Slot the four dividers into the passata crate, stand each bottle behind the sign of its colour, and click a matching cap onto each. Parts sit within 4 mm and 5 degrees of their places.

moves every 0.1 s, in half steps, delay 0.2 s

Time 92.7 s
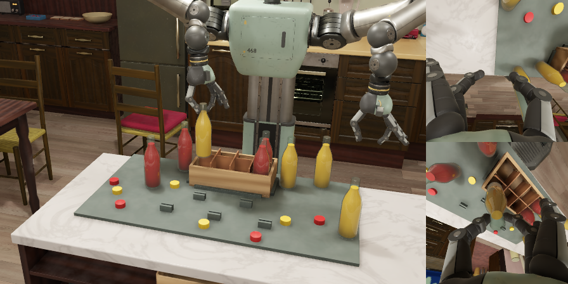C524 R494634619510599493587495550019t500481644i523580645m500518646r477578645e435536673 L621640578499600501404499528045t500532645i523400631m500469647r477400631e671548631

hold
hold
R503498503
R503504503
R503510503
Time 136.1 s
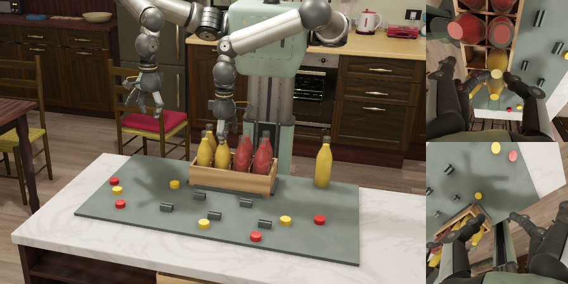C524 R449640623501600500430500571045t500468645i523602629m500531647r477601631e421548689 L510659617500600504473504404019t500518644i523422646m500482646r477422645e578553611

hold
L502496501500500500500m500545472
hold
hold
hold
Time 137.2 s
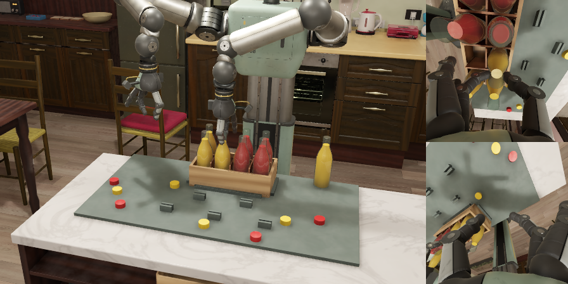C524 R449640623501600500430500571045t500468645i523602629m500531647r477601631e421548689 L510658616500600505473505404019t500519644i523422646m500482646r477422645e578553611

hold
L504496502
hold
L504500502t500475487m500540477
L503508503t500489496m500518493
L505518504t500501500m500500501
L506520505m500499500
hold
Lt500500499m500500499
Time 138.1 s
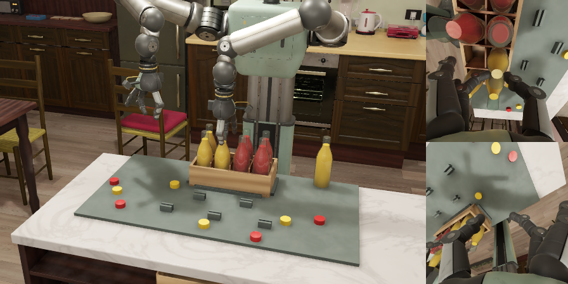C524 R449640623501600500430500571045t500468645i523602629m500531647r477601631e421548689 L510660617500600504473504404023t500521644i523422646m500480647r477422645e578554611

Lt500502500m500499500
Lt500506500i500494497m500494500r500494497
Lt500511501i500486492m500489500r500486492
Lt500513501i500483489m500491500r500484491
Lt500511500i500484489m500495500r500485490
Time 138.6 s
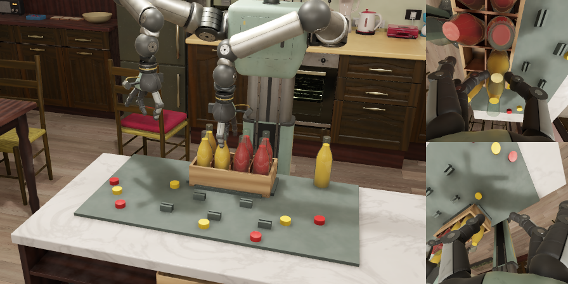C524 R449641623501600500430500571045t500468645i523602629m500531647r477601631e421548689 L510661617500600505473504404030t500524644i523419644m500477646r477420644e578555611

Lt500504500i500488491r500488491
Lt500499500i500492494r500491493
Li500495496
hold
L504496502r500499499
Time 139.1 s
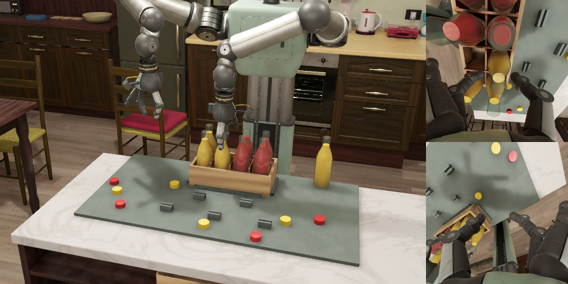C524 R449641623501600500430500571045t500468645i523602629m500531647r477601631e421548689 L510661617500600505473505404046t500533645i523399630m500470646r477398630e578555611

L502492501
L502476501
L504458502
L507442503
L514432502500498500500
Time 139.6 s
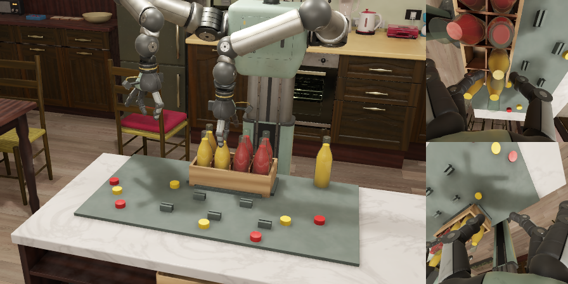C524 R449641623501600500430500571045t500468645i523602629m500531647r477601631e421548689 L510657617500600505473504404045t500532645i523398630m500470646r477397629e579552611

L537432502501488498500
L561436502499478497500
L581452500499472497500e571468493
L595468500500468496500
L600480498501466494500
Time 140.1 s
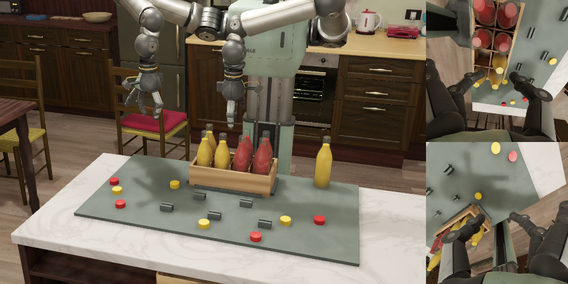C524 R449640623501600500430500571045t500468645i523602629m500531647r477601631e421548689 L524639616501600504490504401045t500532645i523398630m500470646r477397629e592542611

L600488498500464496500
L600496498502464496500e586494500
L602500499502466496500e585480513
L601504500503466495500e582488513
L601506500503466495500e582506509
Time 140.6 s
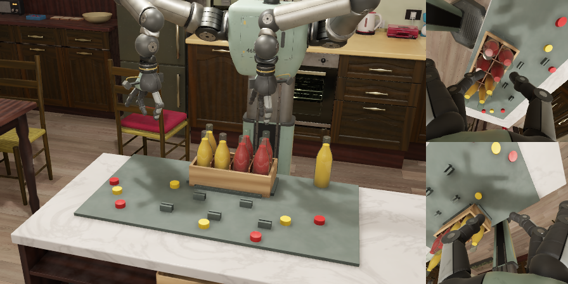C524 R449641623501600500430500571045t500468645i523602629m500531647r477601631e421548689 L549638614503600505520504402045t500532645i523398630m500470646r477397629e617538610

L600512502502466496500e584516510
L600516502502466496500
L599522504503464495500
L596528507503466495500
L593532512502468496500
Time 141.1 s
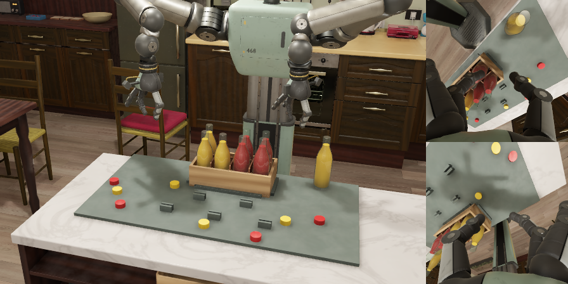C524 R449640623501600500430500571045t500468645i523602629m500531647r477601631e421548689 L578642614505599509554504416045t500532645i523398630m500470646r477397629e642542614

L590536515502470496500e573532527
L576532513502480496500
L552524511501490498500
L530514507
hold
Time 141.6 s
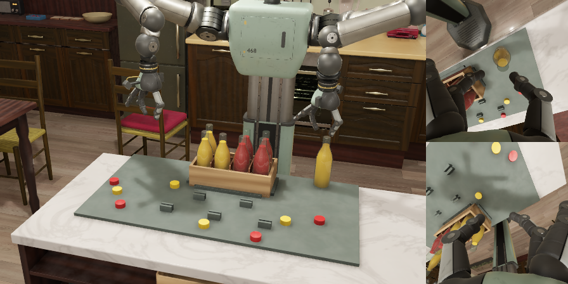C524 R449640623501600500430500571045t500468645i523602629m500531647r477601631e421548689 L597650616505599511570504428045t500532645i523398630m500470646r477397629e661551621

hold
hold
hold
hold
L501500503
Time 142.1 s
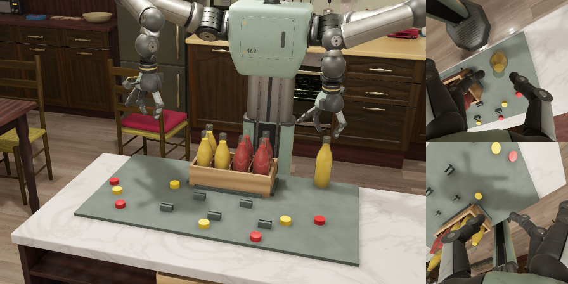C524 R449640623501600500430500571045t500468645i523602629m500531647r477601631e421548689 L598651617506599511570504428045t500532645i523398630m500470646r477397629e662552621

L499500502
hold
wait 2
L502510501t500498500m500502500
L503522499t500495500m500505500
L503532499
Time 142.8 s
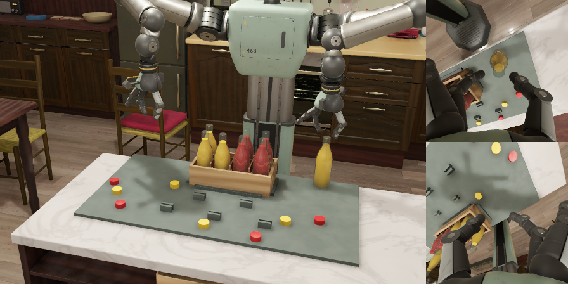C524 R449640623501600500430500571045t500468645i523602629m500531647r477601631e421548689 L598652616506599511570504428044t500532645i523398630m500470646r477397629e662552621

L503532499t500495500m500505500
L502524501t500495500m500505500
L501516503t500495500
L501506503497500501500t500495500m500505500
Lt500495500m500504500
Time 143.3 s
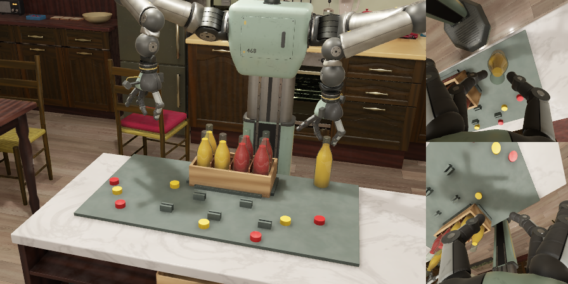C524 R449640623501600500430500571045t500468645i523602629m500531647r477601631e421548689 L598659616506599511570504428030t500525645i523398630m500477646r477397629e660556618

Lt500495500m500505500
L501500503t500501500m500505500
Lt500499500m500501500
Lt500487496i500503502m500518493r500503503
Lt500474489i500506505m500532482r500506505
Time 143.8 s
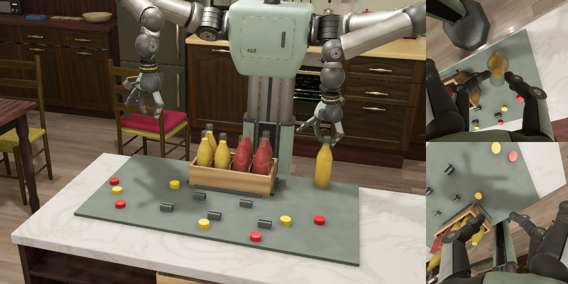C524 R449640623501600500430500571045t500468645i523602629m500531647r477601631e421548689 L598659616505599510570504428024t500523645i523398630m500482647r477397629e661556618

Lt500467483i500506505m500542472r500506505
Li500506505m500541473r500506505
Li500506505m500542473r500506505
L499494502i500507505r500506505
L496476500i500507504r500506504
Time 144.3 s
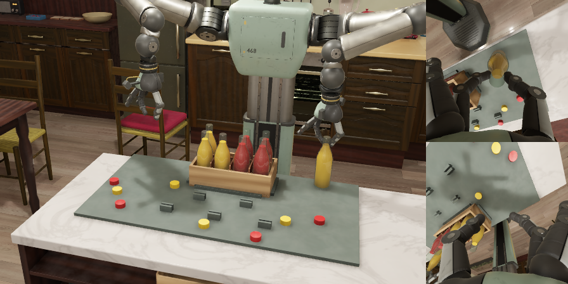C524 R449640623501600500430500571045t500468645i523602629m500531647r477601631e421548689 L598659616505599510570504428019t500520644i523406637m500483646r477406636e661556618

L490452498500502500500
L480422495500510500500i500506504r500503502e485452509
L469400495500516500500i500507504r500505503e475438511
L459398499500520500500e464428512
L451408506500522500500i500503501m500543472r500503502e453422511
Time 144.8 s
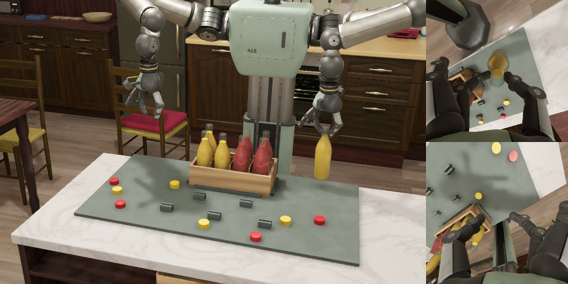C524 R449640623501600500430500571045t500468645i523602629m500531647r477601631e421548689 L593642615506599510563504423019t500520644i523417643m500483646r477413641e658548620

L438424520500522500500i500503501r500503501e441432504
L424438536502522501500e431446497
L414450548502524501500i500503501e422456493
L413460555500524500500r500504502e418462491
L413468559500524500500e414468491
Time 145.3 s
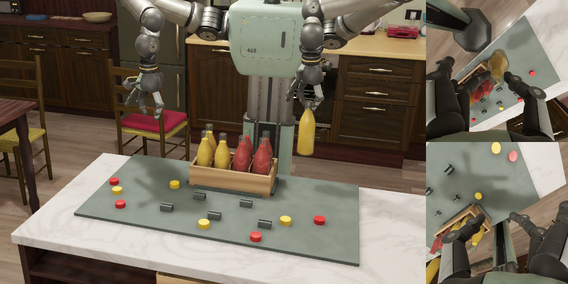C524 R449641623501600500430500571045t500468645i523602629m500531647r477601631e421548689 L576626621508599509547504412019t500520644i523421644m500483646r477417643e642530621

L412474563501524503500e409472496
L412480563501522503500e408476499
L411482560501520503500e404482502
L411484558502512501500e403488506
L409488555
